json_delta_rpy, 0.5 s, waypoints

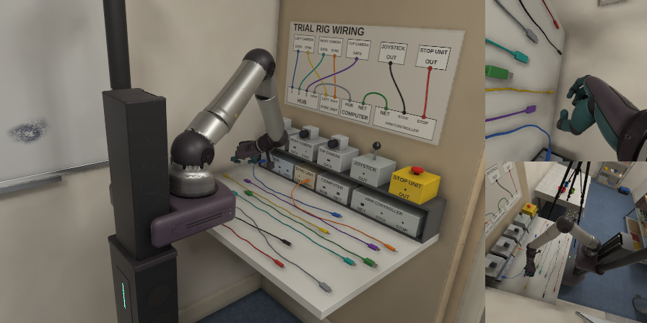R 517 323 100, 41 56 -72, -80 60 1, 15, tips 17 25 106, 17 68 108, 6 44 74, -10 41 66, -21 40 59. Base. Camera -447 -806 683, 60 71 -36, 77 -64 4

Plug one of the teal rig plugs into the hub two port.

{"arm": {"position": {"x": -75.8, "y": -38.6, "z": 1.4}, "rotation": {"roll": -0.2, "pitch": -0.3, "yaw": 28.3}, "thumb": {"thumb_x": -0.1, "thumb_y": 0.0, "thumb_z": 0.0}, "index": {"index_x": -0.1, "index_y": 0.0, "index_z": -0.1}, "middle": {"middle_x": 0.0, "middle_y": -0.1, "middle_z": -0.5}, "ring": {"ring_x": 0.0, "ring_y": 0.0, "ring_z": -0.4}, "little": {"little_x": -0.5, "little_y": 0.0, "little_z": -0.9}}, "base": {"forward": 0.2, "left": 0.0, "turn_left": 0.0}}
